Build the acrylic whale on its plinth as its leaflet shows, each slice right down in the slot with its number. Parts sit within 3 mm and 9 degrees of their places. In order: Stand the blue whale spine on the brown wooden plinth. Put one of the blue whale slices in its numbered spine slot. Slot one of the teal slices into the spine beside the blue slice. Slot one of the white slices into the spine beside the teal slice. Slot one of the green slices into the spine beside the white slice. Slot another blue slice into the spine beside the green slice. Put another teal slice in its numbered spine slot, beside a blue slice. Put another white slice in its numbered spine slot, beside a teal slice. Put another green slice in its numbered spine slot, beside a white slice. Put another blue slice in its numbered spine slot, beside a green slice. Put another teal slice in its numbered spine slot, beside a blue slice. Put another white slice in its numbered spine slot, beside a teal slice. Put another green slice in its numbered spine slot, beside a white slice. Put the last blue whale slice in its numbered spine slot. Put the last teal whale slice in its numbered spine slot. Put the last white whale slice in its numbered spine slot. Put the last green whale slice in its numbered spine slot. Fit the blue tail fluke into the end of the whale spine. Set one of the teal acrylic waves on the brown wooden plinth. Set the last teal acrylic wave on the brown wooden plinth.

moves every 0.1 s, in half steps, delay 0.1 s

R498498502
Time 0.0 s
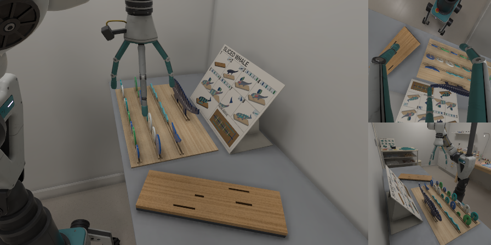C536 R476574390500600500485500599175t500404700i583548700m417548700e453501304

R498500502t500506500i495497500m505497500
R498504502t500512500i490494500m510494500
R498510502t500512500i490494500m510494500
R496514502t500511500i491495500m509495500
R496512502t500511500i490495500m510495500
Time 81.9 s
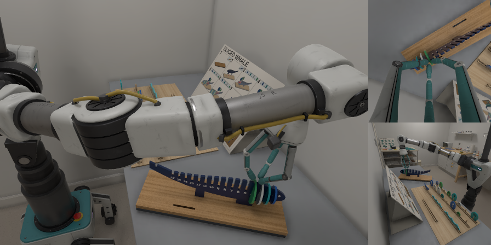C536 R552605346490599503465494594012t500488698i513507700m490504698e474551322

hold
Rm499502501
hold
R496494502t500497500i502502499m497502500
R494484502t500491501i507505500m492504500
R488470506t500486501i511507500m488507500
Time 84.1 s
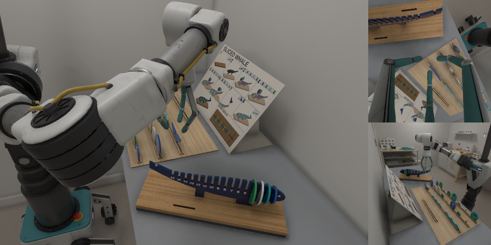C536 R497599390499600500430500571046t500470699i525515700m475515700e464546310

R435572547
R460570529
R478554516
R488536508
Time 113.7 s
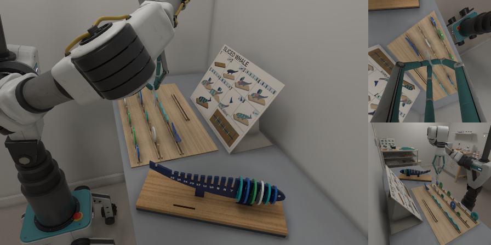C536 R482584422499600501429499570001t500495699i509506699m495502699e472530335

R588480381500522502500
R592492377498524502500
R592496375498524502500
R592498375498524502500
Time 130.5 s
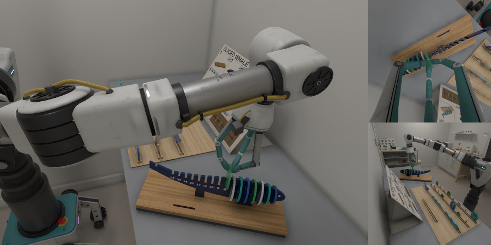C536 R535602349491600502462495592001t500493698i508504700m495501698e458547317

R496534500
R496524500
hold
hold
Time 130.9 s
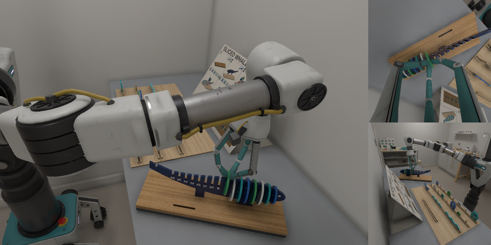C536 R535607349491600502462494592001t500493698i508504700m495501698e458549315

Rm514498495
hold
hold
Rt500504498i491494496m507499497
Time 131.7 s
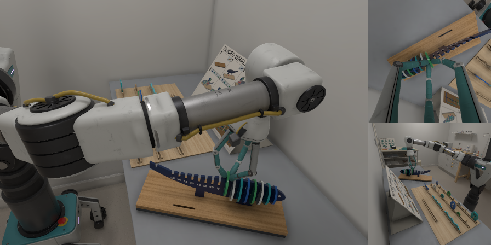C536 R535607349491600502462494592005t500491698i510506700m494501698e458549315

R498484502t500497500m498502500
R496488502i502501499m497502500
Rt500498501i503501500m496503501
R496494502t500498501i502501500m496504501
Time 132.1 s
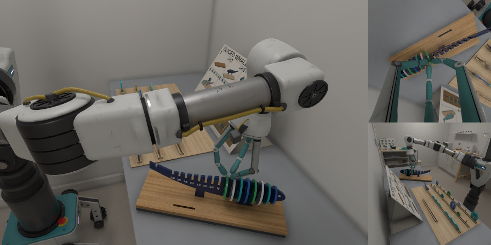C536 R535605349491600502462494592011t500488698i512507700m490504698e458548316

Rt500497501i501501500
Rm498502501
Rm499501501
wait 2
R496484504t500494501i505503500m495503500
R492470510t500488501i509506500m490506500
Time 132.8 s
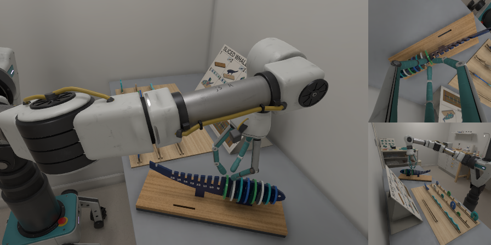C536 R535605349491600502462494592020t500484699i514508700m486508700e458548316

R480460530500498500500t500487500i511506500m488507500
R465460554
R447468583500496500500i504502500
R435478607500494498500
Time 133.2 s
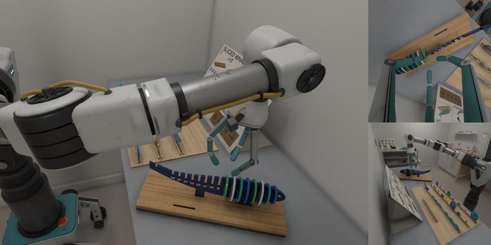C536 R531599355491600502461494592045t500471699i525514700m474514700e458546316

R424486625500492498500e498486506
R420490631500490498500
R418494635500488498500
R418496635502486498500
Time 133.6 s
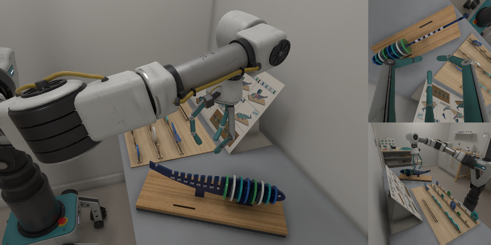C536 R522598371492600501457495590046t500471699i526515700m474515700e457544317

R418496637502484498500
R416498635502484498500
R418498635502484498500
R418498635502484498500e517480556
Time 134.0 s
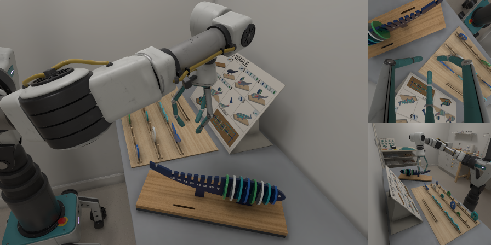C536 R509598394494600501449496586046t500471699i526515700m474515700e459541323

R418498635502484498500e519482564
R418498635500484496500e517478570
R418498635500484496500e519482578
R418496635500484496500e517482582
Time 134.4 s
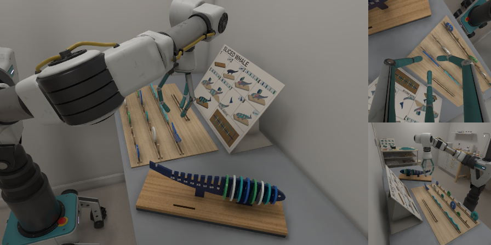C536 R497598414496600501442497581046t500471699i526515700m474515700e462537334

R418496635500484498500e515482588
R416498635502484498500
R418498635502484498500
R418498635502486498500
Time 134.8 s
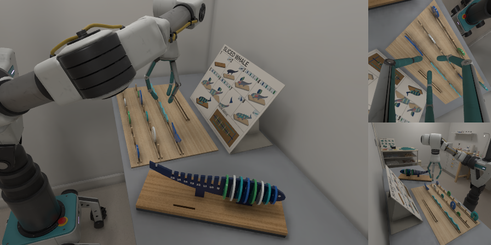C536 R485598434497600500435498576046t500471699i526515700m474515700e464534348

R418498635500486496500
R418498635500484496500
R418500635500484496500
R418504633500486498500
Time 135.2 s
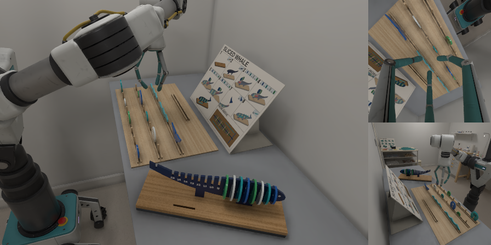C536 R474598454499600500430499571046t500471699i526515700m474515700e464532366

R420516631500488498500
R424532625
R437554605502494498500
R449572583
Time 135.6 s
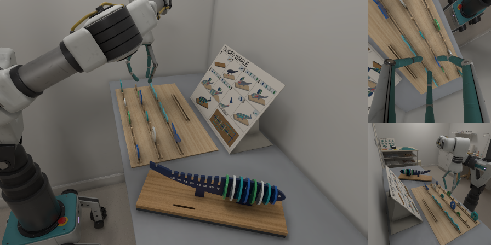C536 R464601471499600499426500567046t500471699i526515700m474515700e462532380

R465578556
R478572532e504530532
R488554516
R492536508
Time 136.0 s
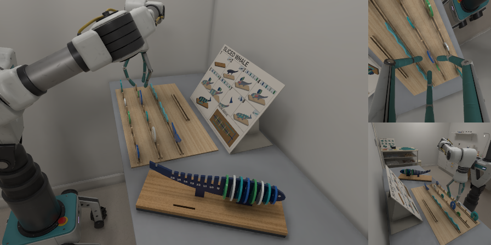C536 R458613480500600500426500567046t500471699i526515700m474515700e461537391

hold
hold
hold
hold
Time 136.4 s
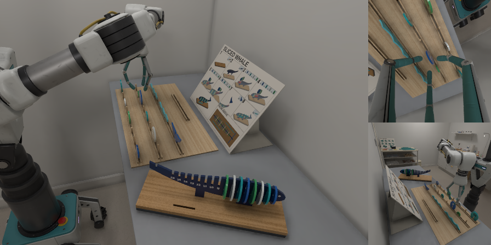C536 R458615480500600500425500567046t500471699i526515700m474515700e462538391

R498508500500498500500t500503500i497498500m503498500
R498518500t500505500i495497500m505497500
R498526500t500505500m505497500
R498528502t500505500i495497500m505497500
R498522502t500505500i495497500m505497500
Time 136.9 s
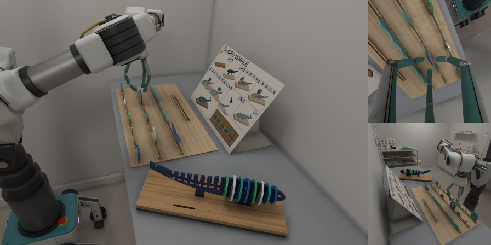C536 R458618480500600500425500566035t500476699i521512700m479512700e462539391

R498516502t500505500i495497500m505497500
Rt500505500i495497500m505497500
Rt500505500i495497500m505497500
Rt500505500i495497500m505497500
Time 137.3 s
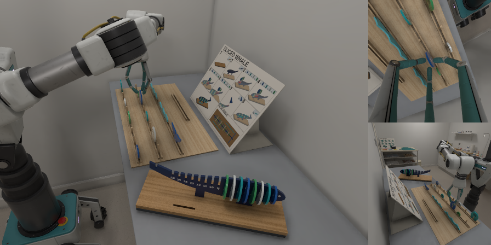C536 R458621480500600500425500566019t500484699i514508700m486507700e463540391

Rt500505500i495497500m505497500
Rt500505500i495497500m505497500
Rt500505500i495497500m505497500
Rt500505500i499500500m506497500
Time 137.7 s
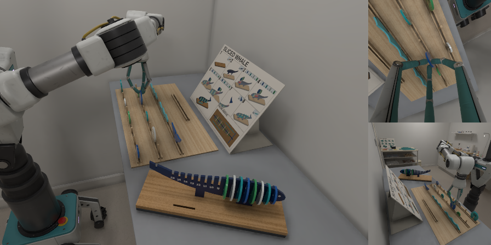C536 R458621480500600500425500566007t500490700i509505700m492504700e463540391

Rt500499500m506497499
Rt500503499i492496497m506498498
Rt500508497i486492495m510495495
Rt500513495i480489492m516492492
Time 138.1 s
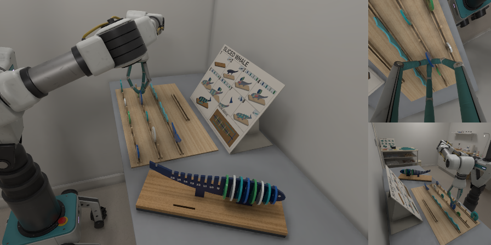C536 R458621480500600500425500566003t500492699i509505700m495501700e463540391

Rt500512495
R496496500i481489491
R496480500i482489492
R496460500t500510496
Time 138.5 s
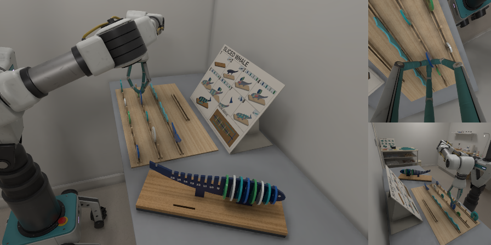C536 R458621480500600500425500566001t500493698i508505700m495501699e463540391

R498426502m516494493
R498396500
R502372494
R506360484
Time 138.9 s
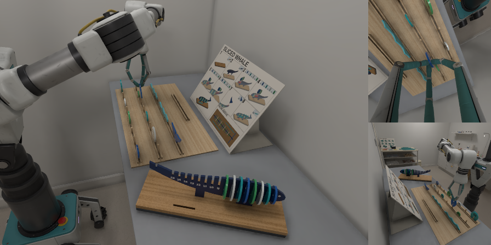C536 R458610480500600501425500566001t500493698i508505700m495501699e461537391

R516362466500502500500
R527376446
R541402423500506500500m516495493
R551432403498508500500
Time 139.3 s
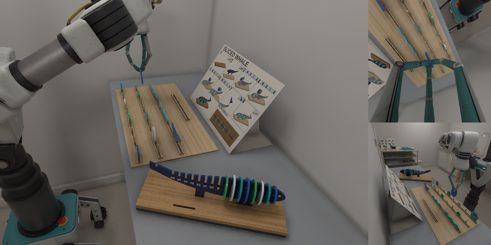C536 R462589474500600501426500567001t500493698i508505700m495501699e458527384

R562458385498512502500
R568478375498514502500i482489491
R570490369500516502500
R570496365500516502500e512512380
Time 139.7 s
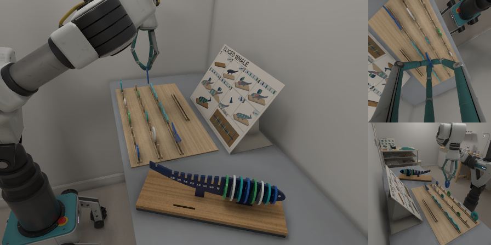C536 R472584456499600501430499572001t500493698i508505700m495501699e461526368

R572498365500518502500e506514380
R572498365498518502500
R572498365498518502500t500511496i482488492
R572500365498518502500
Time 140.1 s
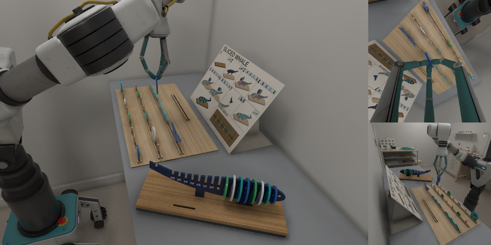C536 R483584435498600501437498578001t500493698i508505700m495501699e461528350

R570498365498518502500
R570498365500518502500
R572498365500518502500
R572498365500518502500
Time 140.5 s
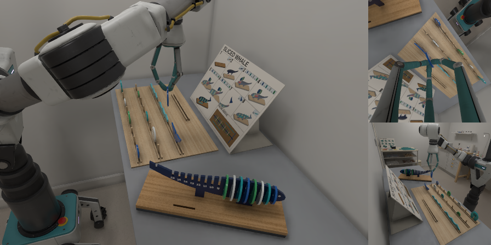C536 R493584417497600501444497583001t500494698i508505700m495501699e460531338

R572498365498518502500e483522428
R572498365498516502500e481516436
R572498365498516502500
R572498365498516502500
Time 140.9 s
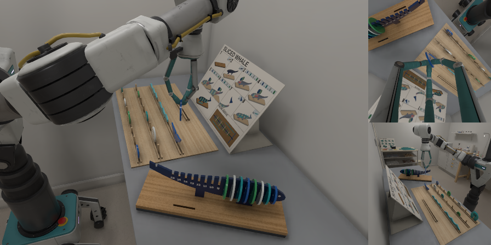C536 R506584394495600502452496588001t500494698i508505700m495501699e457535324

R572498365498518502500m515496494
R572498365498516502500
R570498365498514502500
R570500367498512500500
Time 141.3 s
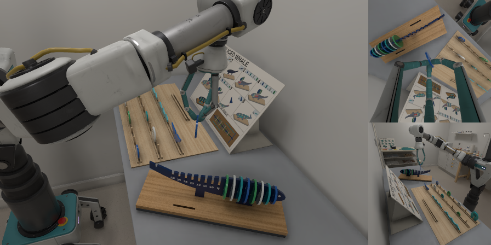C536 R517584374494600502460496592001t500494698i508505700m495501699e455538318

R566508371
R562516381498506500500
R549524405
R535530428
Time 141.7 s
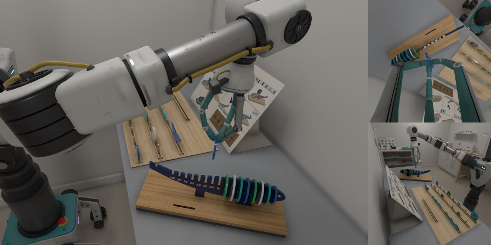C536 R527586355493600502464496593001t500494698i508505700m495501699e455541316

R521528458
R508522478
R502512492
hold
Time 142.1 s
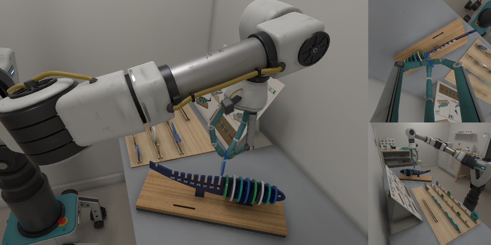C536 R530590349493600502464496593001t500494698i508505700m495501699e455543315

R498500502500500498500
R496498502
hold
hold
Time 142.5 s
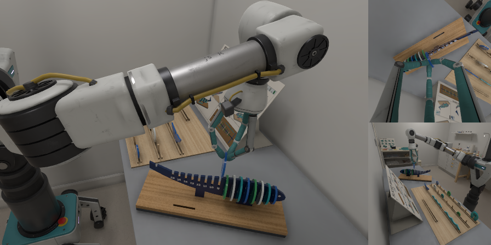C536 R530591349494600502464496593001t500494698i508505700m495501699e455543314

R496510502500498500500
R496524504
R496540502500496500500
R496548502e502518490
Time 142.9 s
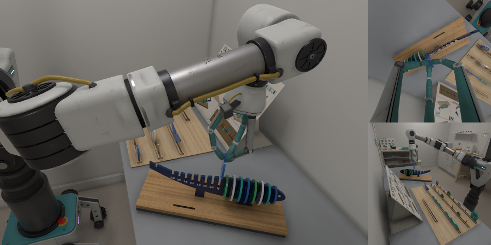C536 R530593350494600502463496593001t500494698i508505700m495501699e455543314

R496552502
R496552502500500500500
R496552502
R496550500t500511495i482487491m515497494
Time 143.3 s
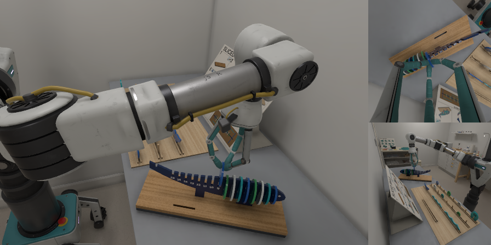C536 R530601350494600501462496593001t500494698i508505700m495501699e455546312

R496540500
R496526500
R498514502
hold
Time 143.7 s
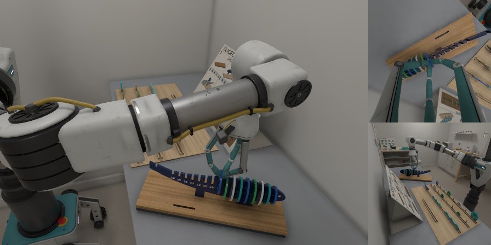C536 R530607349494600501462496593001t500494698i508505700m496501699e455549310

hold
hold
hold
R496496502t500505498i491493496m507498497
R496494502t500499500i500500501m500500501
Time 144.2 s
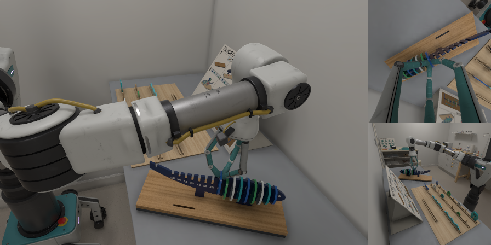C536 R530608350494600502462496593001t500494698i509505700m496501699e455549310

R496488502i501500500m499500500
R496484502t500499500i501501500m499501500
R496482502t500498500i501501499m498501499
R496484502t500498500i502501499m498502500
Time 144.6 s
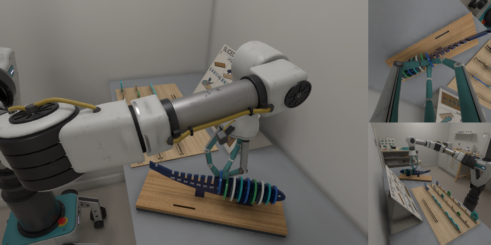C536 R530607350494600502462496593005t500492698i511506701m494502699e455549310

Rt500495500i503502499m493505500
R498492500t500495501
Ri501501500
Rt500498501
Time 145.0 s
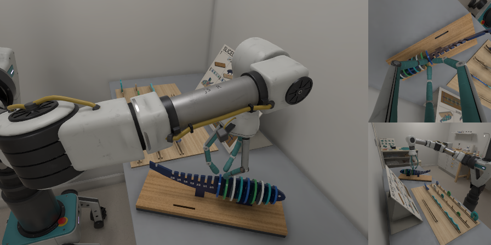C536 R530605350494600502462496593017t500486699i514508700m487507699e455548310

Rm500501500
hold
R496494502t500496500i503501500m497502500
R494482504t500491500i507504500m492505500
R490470510t500486500i511507500m488507500
R480460530i509505500
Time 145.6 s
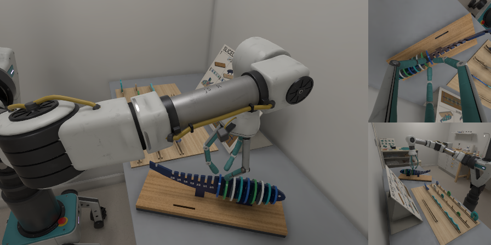C536 R530605349494600501462496593025t500481699i517509700m484510699e455548310

R465458554500498500500
R447464583
R431474605500496500500
R420484621500494500500e500486510
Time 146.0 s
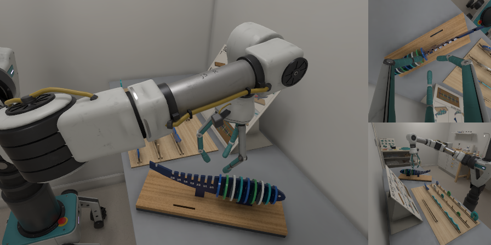C536 R527599356494600502462496592046t500470699i525514700m474515699e455546311

R414490629500492498500
R412494633500490498500
R412496633500488500500
R412498631502488500500
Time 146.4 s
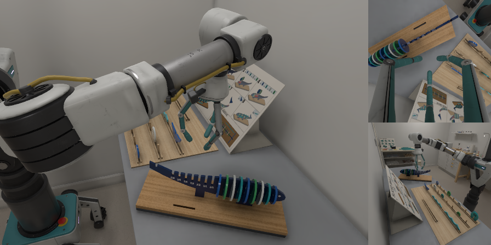C536 R513598376495600501458497591046t500470699i525514700m474515699e455543315

R412498631502488500500
R412498633502488500500e519482550
R412498633502486498500
R412498633502486498500
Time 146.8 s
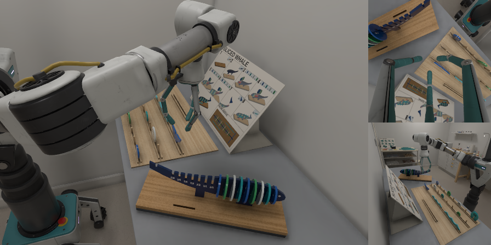C536 R501598396495600501452497588046t500470699i525514700m474515699e458540322

R412498633502486498500
R412498631500488500500
R414498633500488500500
R414498631500488498500e517476592
